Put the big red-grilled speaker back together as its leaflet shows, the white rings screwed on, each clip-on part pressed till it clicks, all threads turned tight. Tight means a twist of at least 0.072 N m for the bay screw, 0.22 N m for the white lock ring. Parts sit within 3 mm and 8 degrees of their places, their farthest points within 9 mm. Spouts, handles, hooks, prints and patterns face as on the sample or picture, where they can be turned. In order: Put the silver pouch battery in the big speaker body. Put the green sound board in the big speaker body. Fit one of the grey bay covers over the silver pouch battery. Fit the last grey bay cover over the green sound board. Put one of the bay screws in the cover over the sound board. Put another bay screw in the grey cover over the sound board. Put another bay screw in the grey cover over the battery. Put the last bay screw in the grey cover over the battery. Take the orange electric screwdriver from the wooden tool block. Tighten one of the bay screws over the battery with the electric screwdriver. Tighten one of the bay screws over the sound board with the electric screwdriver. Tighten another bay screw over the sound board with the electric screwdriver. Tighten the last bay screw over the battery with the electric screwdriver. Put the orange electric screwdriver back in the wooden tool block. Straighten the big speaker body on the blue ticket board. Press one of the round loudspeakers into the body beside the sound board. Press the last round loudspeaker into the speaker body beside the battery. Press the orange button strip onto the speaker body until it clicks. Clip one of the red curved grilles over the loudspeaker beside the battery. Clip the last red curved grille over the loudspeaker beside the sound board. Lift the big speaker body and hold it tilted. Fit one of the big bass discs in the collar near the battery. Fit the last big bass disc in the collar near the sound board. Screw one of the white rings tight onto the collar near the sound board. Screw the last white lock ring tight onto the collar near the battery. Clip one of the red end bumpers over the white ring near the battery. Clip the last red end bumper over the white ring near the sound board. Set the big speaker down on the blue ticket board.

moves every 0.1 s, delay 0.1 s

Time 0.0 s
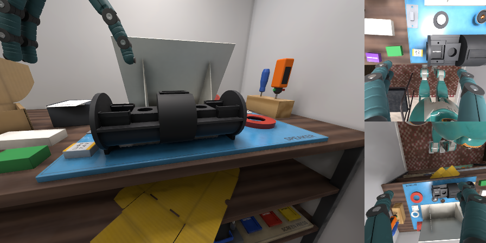C519 R550440287500600501401500484126t500425646i512574647m488574647e610406249 L462489307501600500599499515126t500575645i512426647m488426647e394447279 E491519

hold
R500497499e498495495 L500497500
R500490498501500500500e495484485 L500489500501500500500e502498501
R500481497e492472477 L500480499e503494500
R500475497501500500500e489465474 L500474499501500500500e504487498
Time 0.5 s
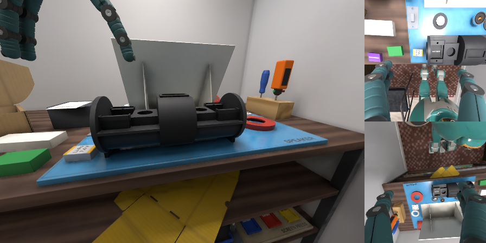C519 R550440286500600502401500484126t500425646i512574647m488574647e608404242 L462487306501600501599499515126t500575645i512426647m488426647e394449278 E491519

R500473498501500500500e488464476 L500471499501500500500e505481496
R500475499e492469484 L500474499e504479494
R500478499e497473491 L501477500501500500500e504479493
R500479499501500501500e499475494 L501479500e504479491
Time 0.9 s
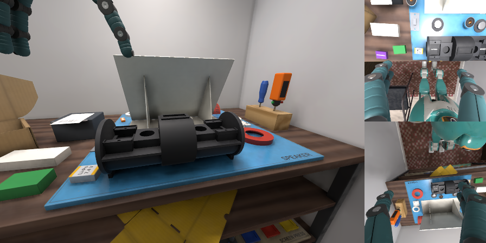C519 R551440283500600503401500484126t500425646i512574647m488574647e604401234 L462487305501600503599499515126t500575645i512426647m488426647e397452274 E491519

R500481500e500476494 L500481500e504479489
R500482500500500500500e499477497 L500483500e505480488
R500486502499500500500e497479501 L500487500499500500500e506483487
R499492505498500500500e496480501 L500494502498500500500e507487487
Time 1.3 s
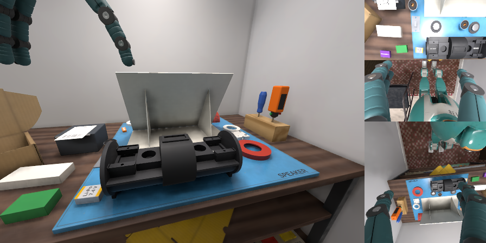C519 R551444282499600503401500484126t500425646i512574647m488574647e604404231 L462491303501600502599499515126t500575645i512426647m488426647e399455268 E491519

R499501507498500500500e496490505 L499503503498500500500e505498493
L500506502e501503499
L500505500499500500500
R500497499
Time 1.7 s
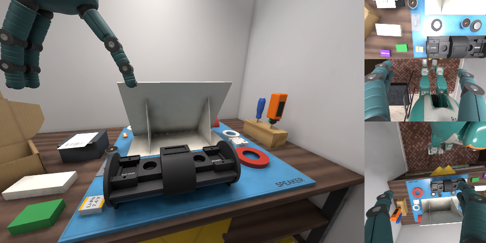C519 R550449284500600501401500484126t500425646i512574647m488574647e603405232 L462497304500600499599500515126t500575645i512426647m488426647e400459266 E491519

R500497498500500500500
B501500501
B507498511
B518495528
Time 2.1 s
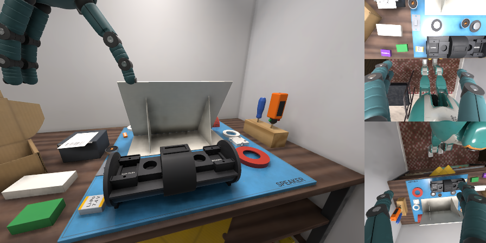C519 R550448284500600501401500484126t500425646i512574647m488574647e603405233 L462496304500600500599499515126t500575645i512426647m488426647e400459267 E491519

B529492545
R501501505500500500500 B536490554
B536490554
B530492545
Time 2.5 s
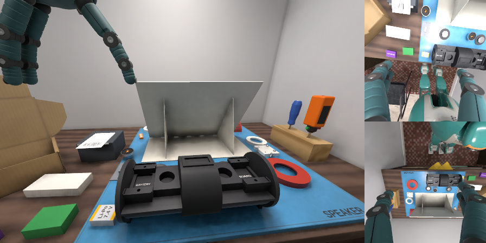C519 R551448284500600501401500484126t500425646i512574647m488574647e603405232 L462497304500600500599500515126t500575645i512426647m488426647e400459265 E491519

B519495530
hold
hold
hold
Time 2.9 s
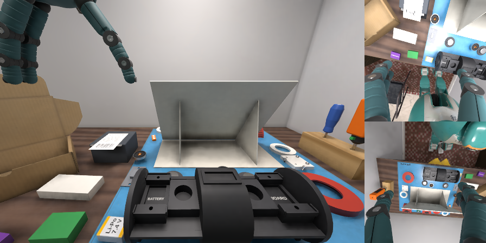C519 R550448284500600501401500484126t500425646i512574647m488574647e603405232 L462496304501600500599499515126t500575645i512426647m488426647e400459266 E491519

hold
hold
hold
L500499500
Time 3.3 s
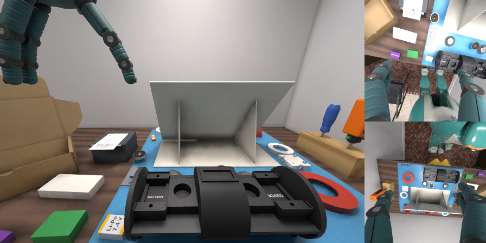C519 R551448284500600501401500484126t500425646i512574647m488574647e603405232 L462497304500600500599500515126t500575645i512426647m488426647e400459266 E491519

hold
hold
hold
hold
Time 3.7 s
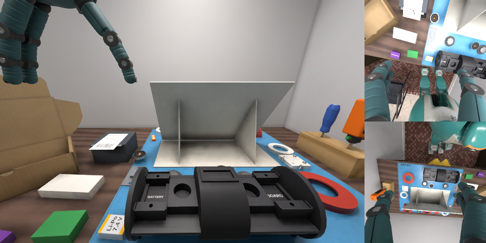C519 R551448284500600501401500484126t500425646i512574647m488574647e603405232 L462496304500600500599500515126t500575645i512426647m488426647e400459266 E491519

R501499500
R504498500501499501500
R507497501502498501500
R511497502502497502500e507502494
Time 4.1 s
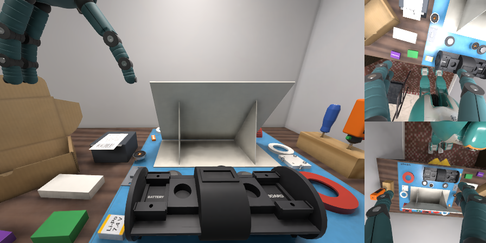C519 R552448284499600502401499483126t500425646i512574647m488574647e605406232 L462496304500600500599500515126t500575645i512426647m488426647e400459266 E491519

R514496503503496502500e509503491
R517495504504496503500e512505491
R519495504504495503500e515508492
R522495504504493504500e517510491
